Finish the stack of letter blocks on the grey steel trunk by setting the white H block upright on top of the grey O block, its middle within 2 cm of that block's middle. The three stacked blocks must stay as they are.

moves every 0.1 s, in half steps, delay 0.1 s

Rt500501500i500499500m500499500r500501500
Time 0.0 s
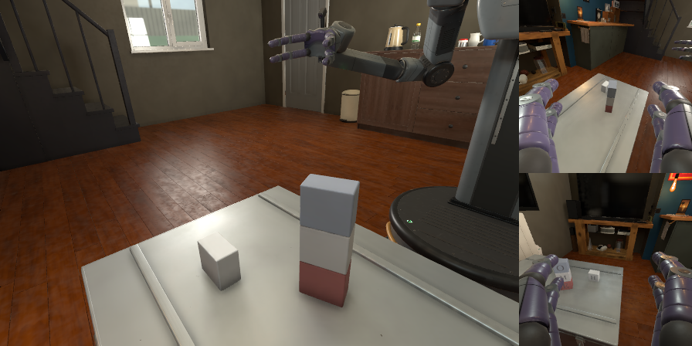C524 R525500457437516424422494563151t522413676i522587676m478587676r478413676e664521531 L594497304412529536536494593151t522588676i522412676m478412676r478588676e720523352

R497504492t500503501i500496501m500496501r500504501
R490512480502502496500t500510503i500486504m500486504r500514504
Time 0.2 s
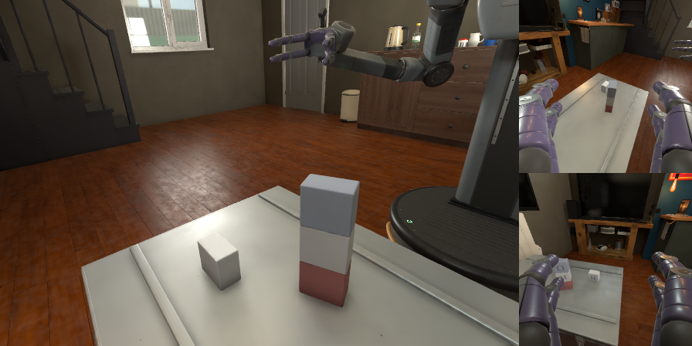C524 R525500457437516424422494563151t522413676i522586676m478586676r478414676e664521531 L594497304412529536536494593151t522588676i522412676m478412676r478588676e720523352

R481524462505502494500t500504500i500496500m500496500r500504500
R471536444508502493500i500501499m500501499r500499499
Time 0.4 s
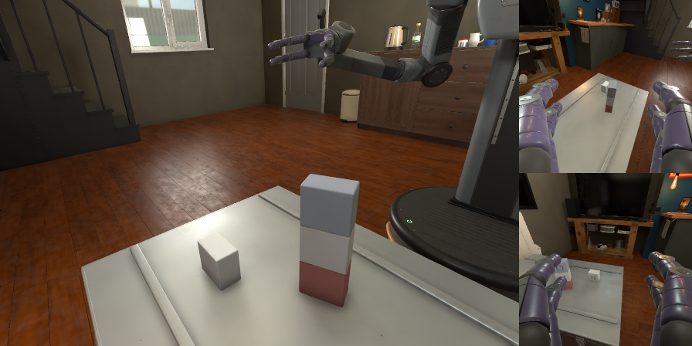C524 R523502454437518424423495563141t522419678i522579678m478579678r478421678e663522531 L594497304412529536536494593151t522588676i522412676m478412676r478588676e720523352

R464542432510504489500t500504500i500493501m500493501r500507501e438514504
R462546426511506486500t500501499i500500499m500500499r500500499e427518494
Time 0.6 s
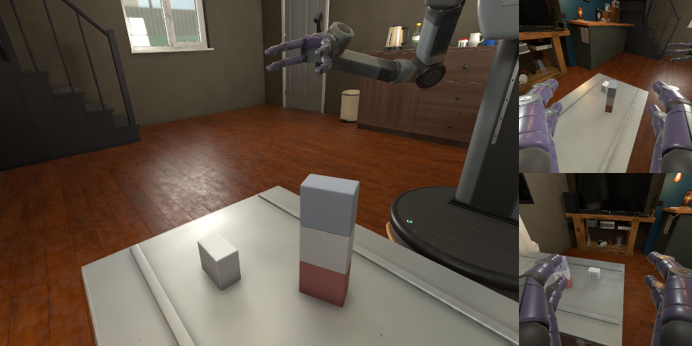C524 R519506447437523426423495564143t522419677i522581677m478581677r478419677e657523532 L594497304412529536536494593151t522588676i522412676m478412676r478588676e720523352

R461546424514508485500t500503499i500499498m500499498r500501498e423520481
R462546422515508483500t500503499i500501498m500501498r500499498e419522465
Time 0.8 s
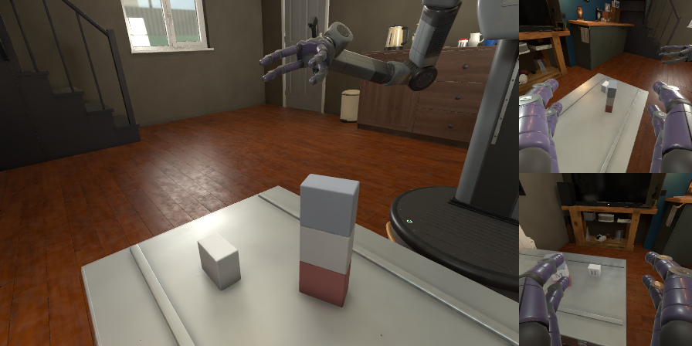C524 R515512438437529428424497565136t522421677i522577678m478577678r478423678e649525531 L594497304412529536536494593151t522588676i522412676m478412676r478588676e720523352

R462546422516506481500i500498499m500498499r500502499e419524452
R459548423516506481500t500503500i500496500m500496500r500504500e420522441
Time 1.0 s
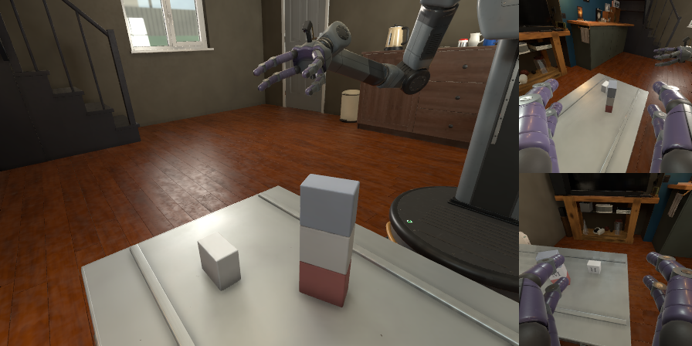C524 R511517429437537432426498567134t522424676i522577676m478577676r478423676e641527527 L594497304412529536536494593151t522588676i522412676m478412676r478588676e720523352

R460546421518508482500t500503500i500496500m500496500r500504500e419518434
R460546421518508480500t500503500i500496500m500496500r500504500e421512429
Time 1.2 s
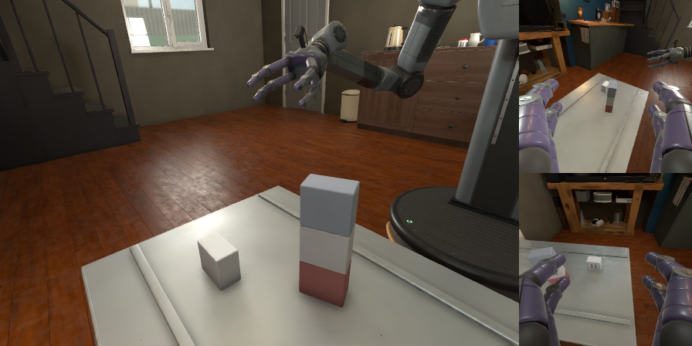C524 R506523421438545436428499569130t522426676i522575676m478575676r478425676e632530521 L594497304412529536536494593151t522588676i522412676m478412676r478588676e720523352

R460546421517508479500t500502500i500496500m500496500r500504500e424506423
R460548421516508481500t500502500i500496500m500496500r500504500e425500420
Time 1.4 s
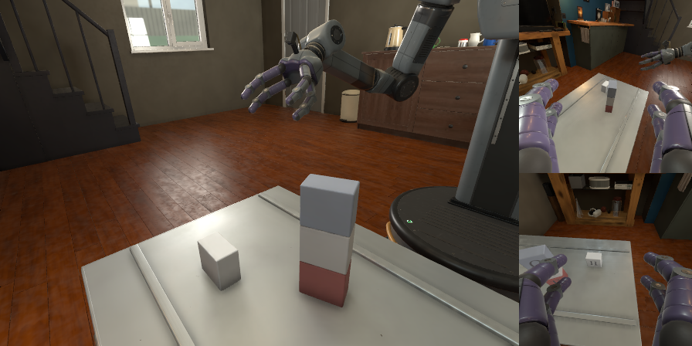C524 R502529412440554441430499571126t522428676i522572676m478572676r478428676e623531513 L594497304412529536536494593151t522588676i522412676m478412676r478588676e720523352

R460548421516506481500t500502500i500497500m500497500r500503500e428496419
R461546419516506481500t500503500e419482434
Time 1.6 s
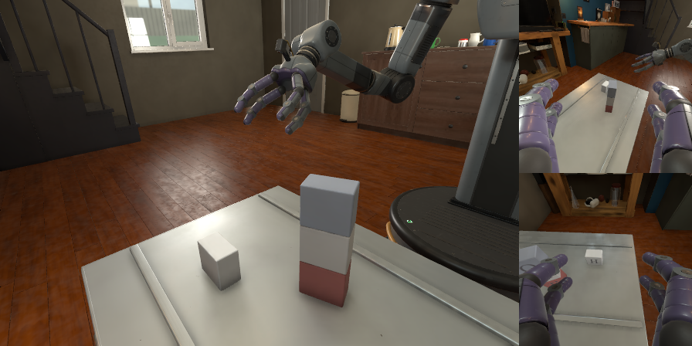C524 R497535403442561446432500573122t522429676i522570676m478570676r478430676e615531504 L594498304412529536536494593151t522588676i522412676m478412676r478588676e720522352

R462546417515506483500t500506501i500489501m500489501r500511501e402464459
R461546419514506485500t500512501i500479501m500479501r500520501e397450470
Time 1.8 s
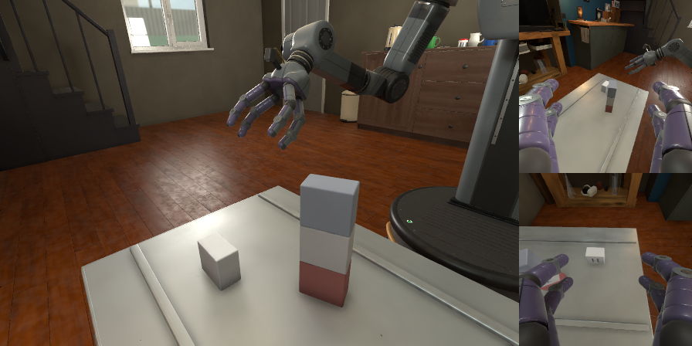C524 R493540394445568451434500575119t522431676i522569676m478569676r478431676e607530496 L594497303412529536536494593151t522588676i522412676m478412676r478588676e720523352

R459548423511506486500t500501500i500497500m500497500r500503500e399442465
R459548423511504487500t500495499i500509499m500509499r500491499e408438456
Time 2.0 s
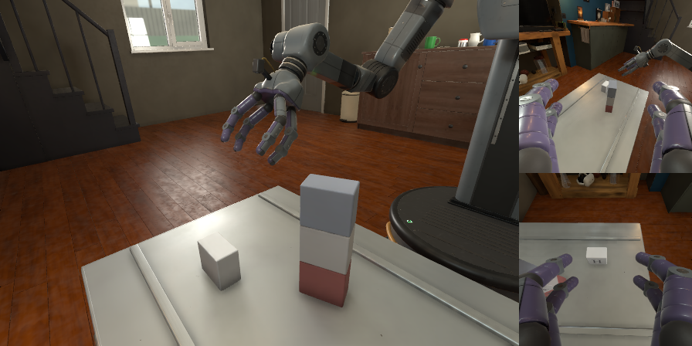C524 R489546385448573456435500576098t522438677i522556677m478556677r478444677e595524493 L594497304412529536536494593151t522588676i522412676m478412676r478588676e720523352

R463546425507502490500e421438451
R465544430503502495500e437440452
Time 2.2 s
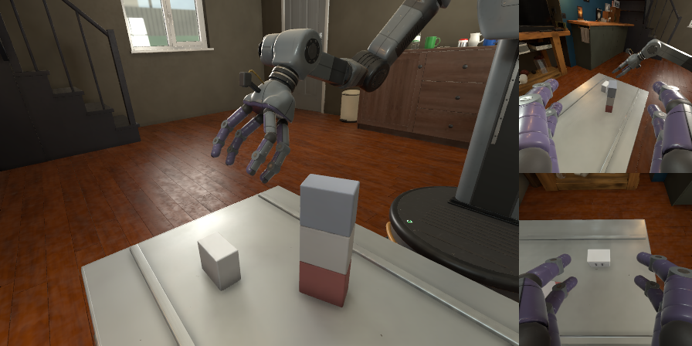C524 R484551377451577460437499577112t522433676i522564676m478564676r478436676e585517488 L594498303412530536536494593151t522588676i522412676m478412676r478588676e720523352

R471536444e453450460
R482524460e467464471
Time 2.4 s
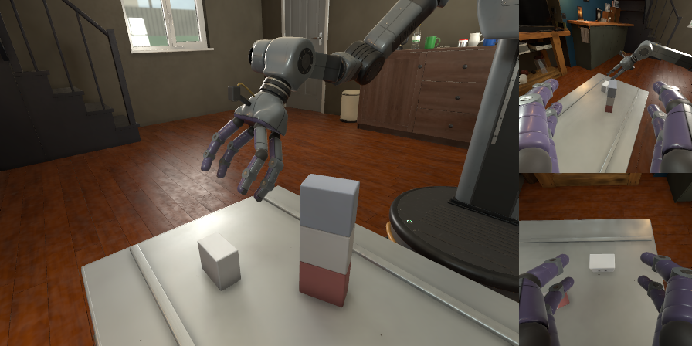C524 R481556370451579462438499578117t522431676i522568676m478568676r478432676e578511482 L594497303412529536536494593151t522588676i522412676m478412676r478588676e720522352

R491514478e481480484
hold
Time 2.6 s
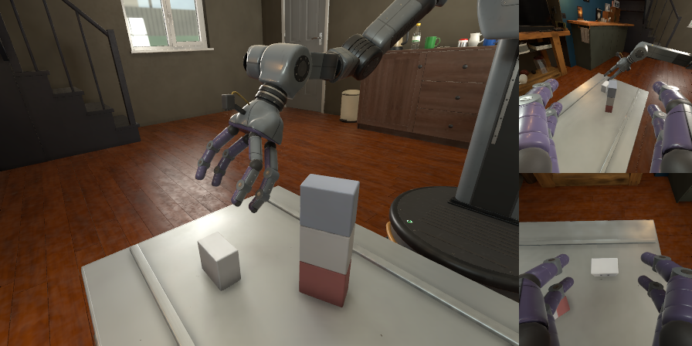C524 R479559366451579462438499578118t522431676i522568676m478568676r478432676e574506478 L594498304412529536536494593151t522588676i522412676m478412676r478588676e720522352

R501500498
R501498498500500500500
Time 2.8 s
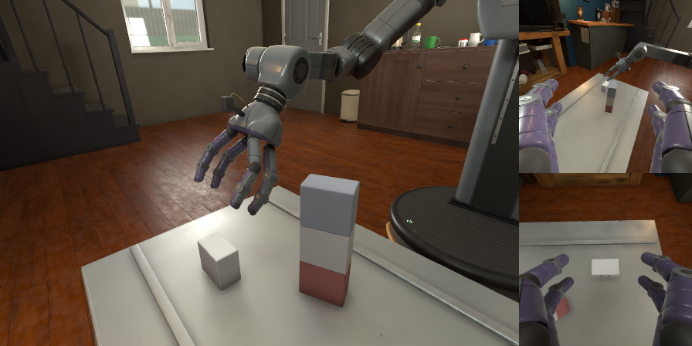C524 R478559366452578461437500578118t522431676i522568676m478568676r478432676e573505478 L594497304412529536536494593151t522588676i522412676m478412676r478588676e720523352

hold
hold
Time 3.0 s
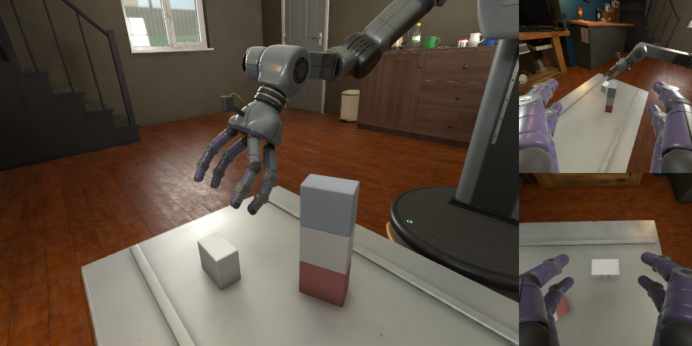C524 R478559366451578462438500578118t522431676i522568676m478568676r478432676e573505478 L594497304412529536536494593151t522588676i522412676m478412676r478588676e720523352

R500506500 L500504500
R500518500e500518500 L500518500e500518500
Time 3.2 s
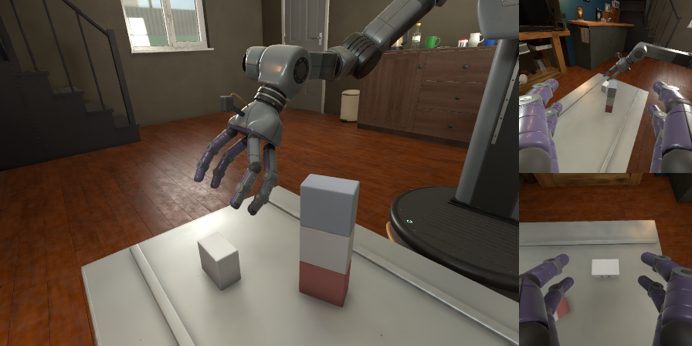C524 R478559365451578461438500578118t522431676i522568676m478568676r478432676e573505477 L594498303412529536536494593151t522588676i522412676m478412676r478588676e720523352

R503534499e500536500 L500536500e500536500
R501548498e500544500 L500548500e501544503
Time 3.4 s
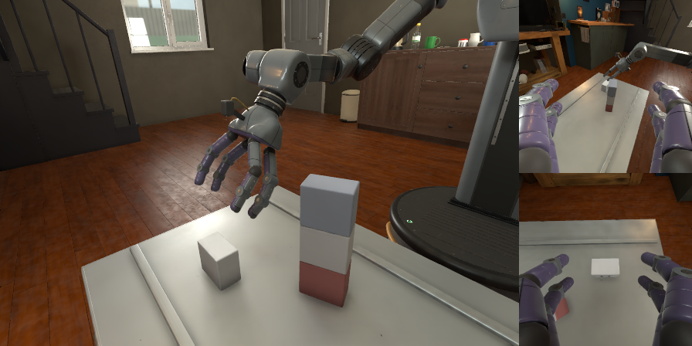C524 R479562365451578461437500578118t522431676i522568676m478568676r478432676e573507477 L594501304412529536536494593151t522588676i522412676m478412676r478588676e720524352

R498548499e500542500 L500546500e501542503
R500544500e500542500 L500544500e501542503
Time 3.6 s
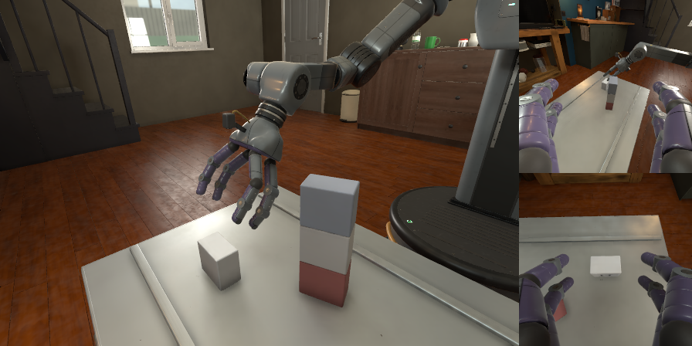C524 R479568365452579462437500578118t522431676i522568676m478568676r478432676e573512477 L594506303412529536536494593151t522588676i522412676m478412676r478588676e720529352

R502540501e500542500 L500542500e500542500
R502534501e499540502 L500534500e499540497
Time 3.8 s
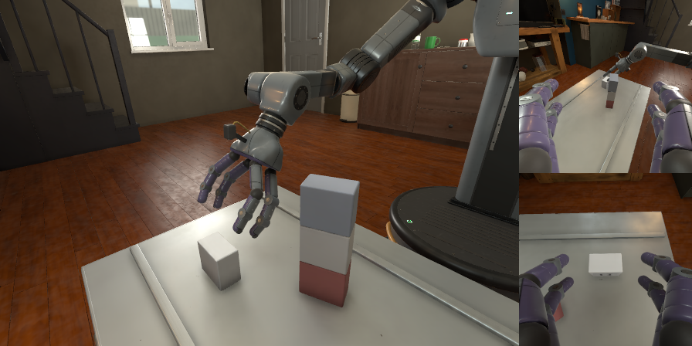C524 R479572365451578461437500578118t522431676i522568676m478568676r478432676e573516477 L594511303412529536536494593151t522588676i522412676m478412676r478588676e720534352

R499518502e499528502 L500516500e498528495
hold
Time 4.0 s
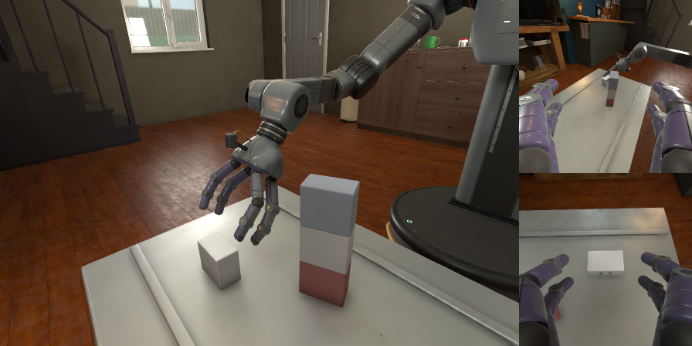C524 R479576365452579462438500578118t522431676i522568676m478568676r478432676e573521477 L594515303412529537536494593151t522588676i522412676m478412676r478588676e720538352

hold
hold
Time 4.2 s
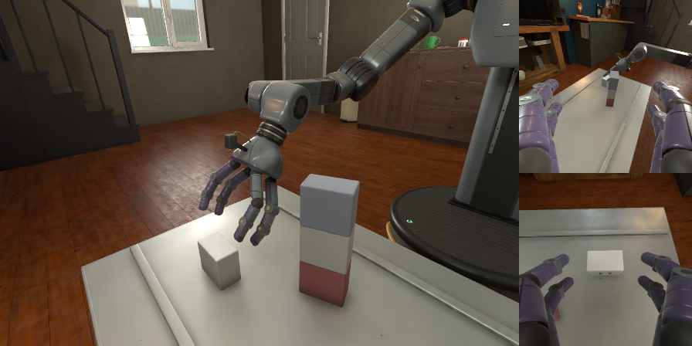C524 R479576365451578461438500578118t522431676i522568676m478568676r478432676e573522478 L594514303412529536536494593151t522588676i522412676m478412676r478588676e720540352

hold
R497510496
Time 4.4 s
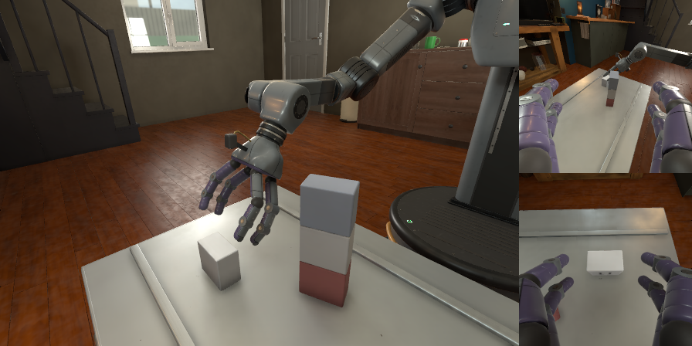C524 R479576365451578461438500578118t522431676i522568676m478568676r478432676e573522478 L594514303412529536536494593151t522588676i522412676m478412676r478588676e720539352

R493522492t500504500i500496500m500496500r500504500e492490489
R486542487t500507500i500492501m500492501r500508501e485478481
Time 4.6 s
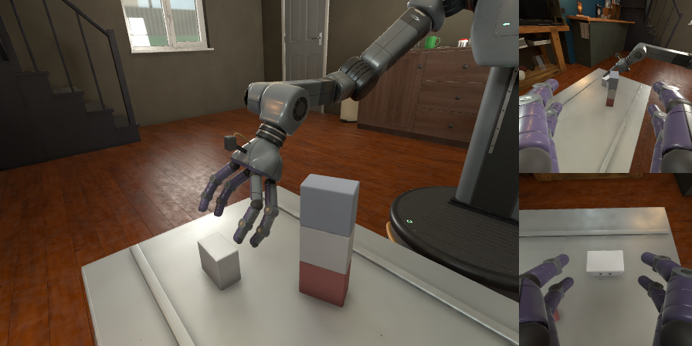C524 R478577365452579461437500578117t522431676i522568676m478568676r478432676e573522477 L594514303412529536536494593151t522588676i522412676m478412676r478588676e720539352

R481554484t500504500i500497500m500497500r500503500e485474471
R481556484t500503500i500497500m500497500r500503500e491480463
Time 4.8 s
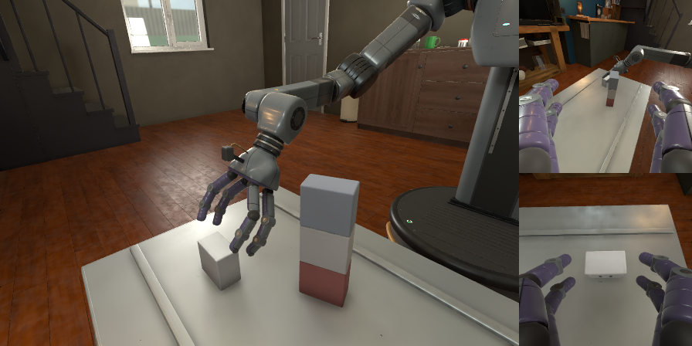C524 R476583363452579462438500578108t522436676i522563676m478563676r478437676e571520475 L594514303412529536536494593151t522588676i522412676m478412676r478588676e720539352

R484548488e496484462
R488536492t500499500i500499500m500499500r500501500e496484471
